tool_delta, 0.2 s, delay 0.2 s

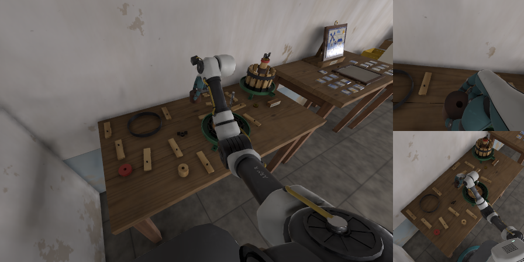R 1 406 639, -39 92 -7, -12 3 99, 32, tips 15 14 124, 14 78 125, 6 45 62, -10 43 56, -22 42 51. Base. Head -26 43. Camera 631, 2 72 69, 100 -3 0

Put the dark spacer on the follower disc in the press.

R470466392498502495485t501516498i502485498m500499500r500500500l500500500 B500500500 E500500
